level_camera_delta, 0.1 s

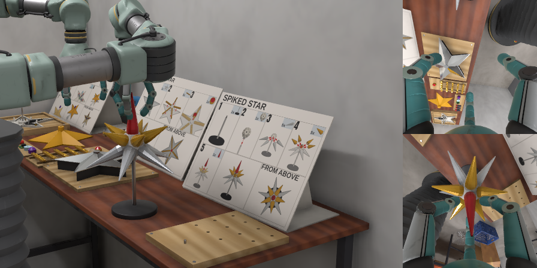R -173 346 1585, 2 100 -5, 81 -4 -58, 43, tips 0 -30 146, 26 15 146, -26 15 146. L -338 339 1751, 0 100 0, -26 0 -97, 114, tips 0 65 146, 57 -32 146, -56 -33 147. Base. Camera 595, 0 25 97, 100 0 0

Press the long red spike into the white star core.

R500447498500500500501t500500500i499500500m500500500 L500500500500500500499t500499501i500500500m499499499
